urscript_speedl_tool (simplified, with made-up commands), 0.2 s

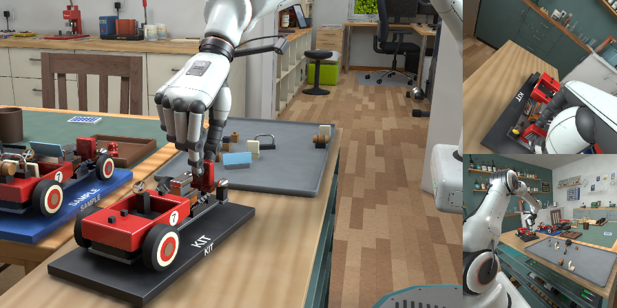R -48 286 856, -1 100 -2, -48 -2 -88, 2, tips 22 49 176, 23 82 178, 10 63 89, -15 60 80, -31 60 72. Base. Camera 1137, 0 30 95, 100 -1 0

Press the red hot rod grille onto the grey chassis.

speedl(in_tool([-0.003, 0.001, 0.020, 0.00, 0.00, 0.00]), a=5)
rq_move(255)
set_thumb([0.000, 0.000, 0.000])
set_index([0.000, 0.000, 0.000])
set_middle([0.000, 0.000, 0.000])
set_ring([0.000, 0.000, 0.000])
set_little([0.000, 0.000, 0.000])
set_base([0.000, 0.000, 0.00])
